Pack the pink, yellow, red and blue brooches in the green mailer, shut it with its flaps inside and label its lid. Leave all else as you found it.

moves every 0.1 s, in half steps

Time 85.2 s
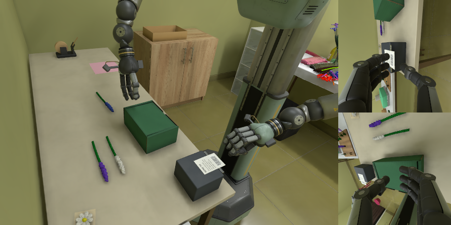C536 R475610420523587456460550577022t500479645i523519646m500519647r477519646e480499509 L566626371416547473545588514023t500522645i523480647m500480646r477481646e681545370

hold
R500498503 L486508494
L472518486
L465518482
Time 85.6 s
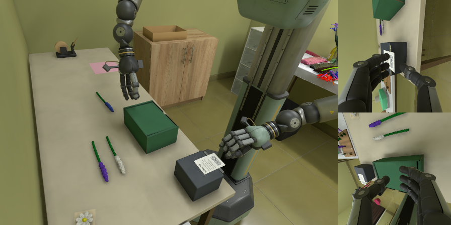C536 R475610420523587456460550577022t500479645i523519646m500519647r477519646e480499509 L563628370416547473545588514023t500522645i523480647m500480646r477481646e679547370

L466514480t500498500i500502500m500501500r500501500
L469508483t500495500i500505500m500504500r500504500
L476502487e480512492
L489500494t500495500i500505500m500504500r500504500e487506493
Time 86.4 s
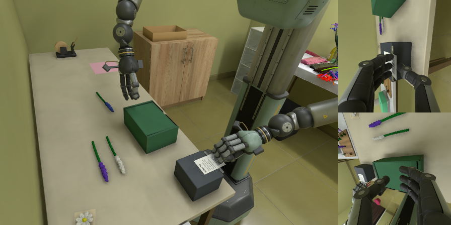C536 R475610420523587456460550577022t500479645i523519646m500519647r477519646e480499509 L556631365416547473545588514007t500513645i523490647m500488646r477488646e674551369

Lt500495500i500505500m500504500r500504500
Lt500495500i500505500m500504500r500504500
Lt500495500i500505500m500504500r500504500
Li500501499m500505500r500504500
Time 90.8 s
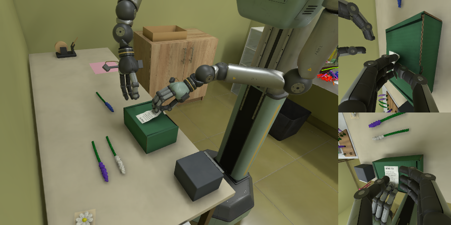C536 R475610421523587456460550577022t500479645i523519646m500519647r477519646e480499509 L499622418424557469553582521000t500506645i523498645m500492647r477495646e627579420

hold
hold
hold
hold
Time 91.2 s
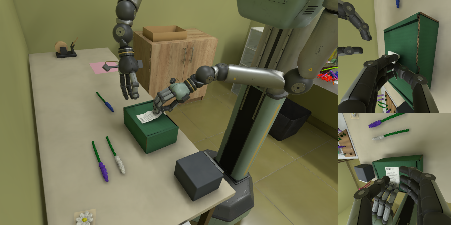C536 R475610421523587456460550577022t500479645i523519646m500519647r477519646e480499509 L499623418424557470553582521000t500506645i523498645m500492647r477495646e628579420

hold
L503498497
L504496496
L503496497
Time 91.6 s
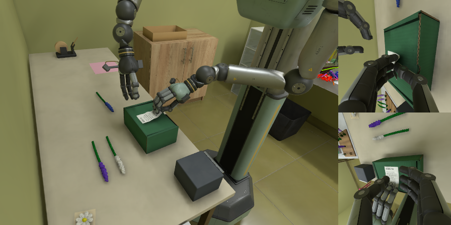C536 R475610421523587456460550577022t500479645i523519646m500519647r477519646e480499509 L499622418424557470553582521000t500506645i523498645m500492647r477495646e628579420

hold
hold
R515504482 Lt500494498i500502500m500508497r500502499
R529508462 Lt500492497i500503499m500509496r500504499
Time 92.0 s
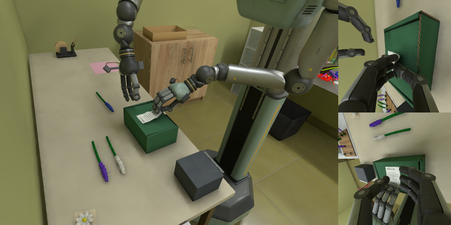C536 R477611418523587456460550577022t500479645i523519646m500519647r477519646e480499508 L499622418424557470553582521000t500506645i523499645m500492647r477495646e628579420

R541512447
R542514440 Li500503499m500511496r500503499
R536520452500498500500 Lm500511495
R527526470 Lt500494498i500501500m500509497
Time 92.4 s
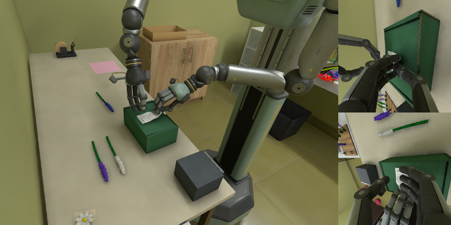C536 R485615407524587456459550577022t500479645i523519646m500519647r477519646e482504498 L499622417424557470553582522000t500505645i523502644m500492647r477499645e628579420

R515534484499500501500 Lt500498499i500499500m500503499r500499500
R508538494 L501496501t500501500m500499500
R506536500 Li500498501
R504528499 L503494500t500501500i500498501m500499500r500498501
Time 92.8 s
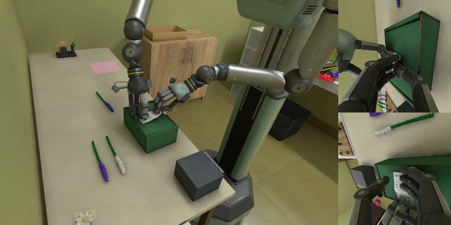C536 R486622405524587456459550576022t500479645i523519646m500519647r477519646e484510494 L499622418424557470553582521000t500506645i523501645m500491647r477498645e628579420

R504516499 L503494500t500502499i500497500m500499499r500498500
L503494500t500504500i500496500m500497500r500496501
Rr500502501 Lt500508500i500490501m500494500r500492501
Ri500501501m500502500 Lt500512499i500487501m500491500r500489501
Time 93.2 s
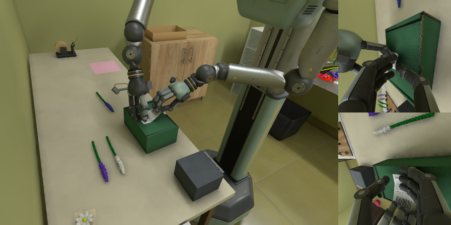C536 R486624405523587456459550576020t500479645i523518646m500517646r477517646e484511494 L499621418424557470553582521008t500512645i523494645m500487647r477492646e628579420

Rm500503500r500503501 Lt500511499i500489501m500494500
Ri500502501 Lt500509499i500492501m500497500
Rr500504502 Lt500505499m500501500r500497501
R503506503m500503501
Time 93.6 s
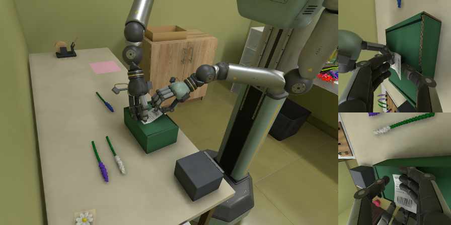C536 R486624405523587456459550576021t500479645i523517646m500518646r477517646e484511494 L499621418424557470553582521022t500523645i523485646m500483647r477485647e628579420

R503508503m500504502r500504502 L504496499t500500499r500499500
Ri500504502 Lt500498499
Rr500505502 L504498501t500497500
Rr500506502 L504498501t500496500
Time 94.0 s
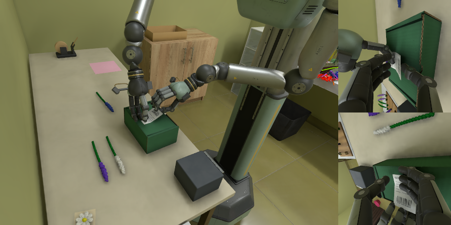C536 R486624405523587456459550576021t500479645i523517646m500518646r477517647e484511494 L499621417424557470553582521020t500522645i523484646m500484647r477484646e628579420

Ri500505502m500505502r500506501 Lt500496500
L506498503t500496500
Ri500506501r500507501 L507498504t500496500
Rm500506502 L513496507
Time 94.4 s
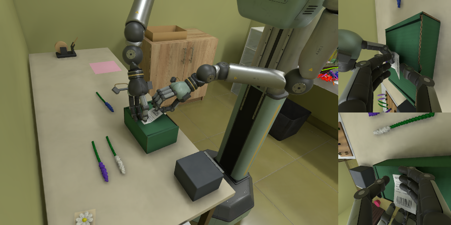C536 R486624405523587456459550576021t500479645i523517646m500518646r477518646e484511494 L500621418424557470553582521018t500519645i523484646m500484647r477484646e628579420

L517496511t500496499
Ri500506502r500507502 L526494517
Ri500506502 L533492524t500496498e520500503
Ri500506502m500506502 L540492525
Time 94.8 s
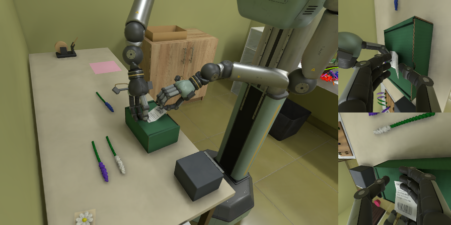C536 R486624405523587456459550576021t500479645i523518646m500518647r477519646e484511494 L505620422424557470553582521015t500517645i523484646m500484647r477484646e632579421

Ri500506502m500506502 L541492527
R500494503m500507502 L538488518t500501500
R501478501i500506502 L533484510500500497500t500503501i500498500m500499500r500498500
R506472500 L531482494501502496500t500507501i500495500m500495500r500495500
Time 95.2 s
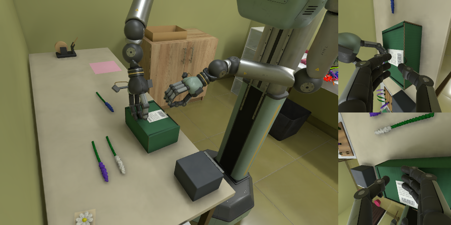C536 R486621405523587456459550576027t500479645i523524648m500524648r477524648e484510494 L513618425424558470554581521016t500517644i523484647m500483647r477484646e638578422

R518474498i500498499m500497499r500497499 L532482479504504493500t500510501i500492500m500492500r500491500
R535490496i500496499m500495499r500495499 L539482454508506489500t500512500i500489500m500489500r500489500
R544508493i500496499m500495499 L546480433511508486500t500511500i500490500m500490500r500490500
R532526493i500497499m500497499r500497499 L550480420511510483500
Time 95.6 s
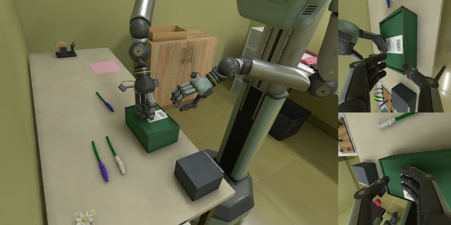C536 R493621404523587456459550576023t500479645i523520647m500520647r477520647e483509495 L522614414429567478563574523038t500529645i523473647m500472647r477472646e647577414

R513534496 L550480418511510483500
R503524500 L545482429511510486500e548478418
L538484442510508487500i500499500e541476430
R503502503i500502501 L531488455508506489500e529482464
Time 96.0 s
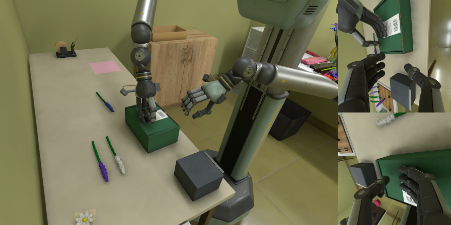C536 R494624404523587456459550576020t500479645i523517646m500517646r477518646e484512494 L531610399436576488572565525043t500532645i523470647m500470647r477470646e657572397

R503488503i500503501m500503501r500502501 L522490466506504491500e518492498
R510478507i500503502m500504501 L518494479503504494500e510500513
R530480521i500501501m500502501
R543496531m500501500 L503498503
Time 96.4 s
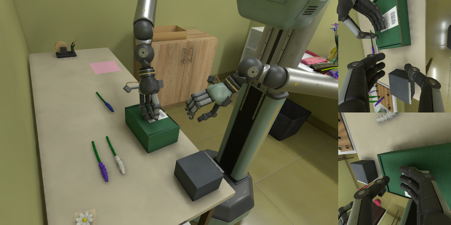C536 R498622407523587456459550576023t500479645i523520647m500520647r477519647e483510496 L534609395439578491575562524044t500532645i523470647m500470647r477470646e660571397

R528516522m500499500 L501498504
R510526507
R500516500
R500504500i500502500m500501500
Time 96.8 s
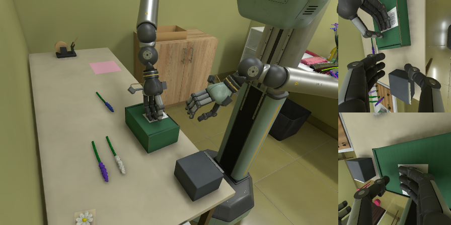C536 R500625408523587456459550576020t500479645i523516646m500517646r477518646e483512498 L534609395438578491575562524044t500532645i523470647m500470647r477470646e660571397

R501488499
R499478504i500504501
R487482521i500502500
R483496531i500501500
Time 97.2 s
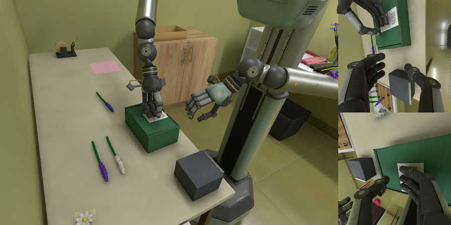C536 R499622410523587456459550577022t500479645i523520647m500519646r477519647e482509500 L534609395438578491575562524044t500532645i523470647m500470647r477470646e660571397

R489514523i500499500
R497526509
R500518500
Ri500502501
